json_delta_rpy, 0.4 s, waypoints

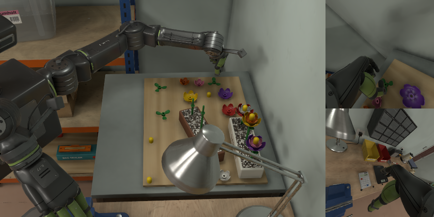R 478 -114 362, 0 0 -100, 100 0 0, 96, tips 15 -12 123, 21 106 124, 4 106 125, -13 107 122, -28 104 102. L 324 761 75, 0 1 -100, 27 -96 -1, 15, tips 17 -26 106, 17 -68 108, 6 -44 74, -10 -40 66, -21 -39 60. Base. Camera 849 -293 998, -44 56 -70, 79 61 0

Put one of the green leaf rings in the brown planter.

{"right": {"position": {"x": 0.2, "y": 0.0, "z": -0.1}, "rotation": {"roll": 0.1, "pitch": 0.0, "yaw": 0.0}}, "left": {"position": {"x": -10.0, "y": -13.5, "z": -2.2}, "rotation": {"roll": 0.1, "pitch": -0.4, "yaw": 25.5}, "thumb": {"thumb_x": 0.0, "thumb_y": 0.5, "thumb_z": 0.1}, "index": {"index_x": -0.4, "index_y": 0.1, "index_z": -0.3}, "middle": {"middle_x": 0.0, "middle_y": -0.1, "middle_z": 0.5}, "ring": {"ring_x": -0.1, "ring_y": 0.0, "ring_z": 0.3}, "little": {"little_x": 0.8, "little_y": 0.0, "little_z": -0.6}}, "base": {"forward": 0.1, "left": 0.1, "turn_left": 0.0}}
